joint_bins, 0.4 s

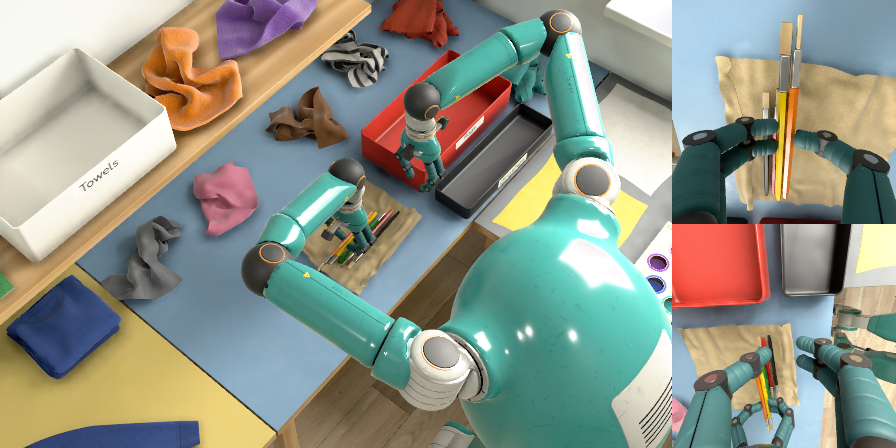R joints 130 77 -92 123 -74 80 71, 428 -180 136, -2 0 -100, -100 0 2, 27, tips 0 -22 146, 12 21 147, -12 21 147. L joints 122 40 -91 98 -84 75 85, 478 -4 44, 1 0 -100, 100 4 1, 14, tips 0 18 129, 12 -13 131, -12 -13 131. Torso joints 362. Base. Camera -223 768 1614, 39 -41 -82, -76 -65 -4

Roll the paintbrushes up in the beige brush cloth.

128 128 128 128 128 128 128 54 128 128 128 128 128 128 128 128 128 130 105 126 112 129 125 133 0 128 128 128 128 128 128 128 128 128 128 128 128 128
